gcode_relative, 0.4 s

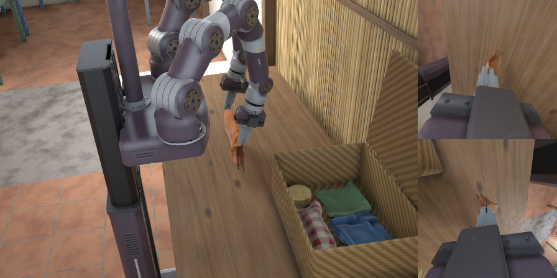R 275 62 176, -31 1 -95, -95 -1 31, 2. L 271 316 178, -32 0 -95, 95 0 -32, 3. Base. Camera 29 -1181 1011, 9 83 -54, 99 -15 -8

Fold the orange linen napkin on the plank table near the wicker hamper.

T1 G91 G1 X-4.3 Y-2.8 Z-12.4 A0.0 B0.0 C0.0 S0.0
T2 G91 G1 X-2.8 Y-2.4 Z-11.8 A0.0 B0.0 C0.0 S5.6
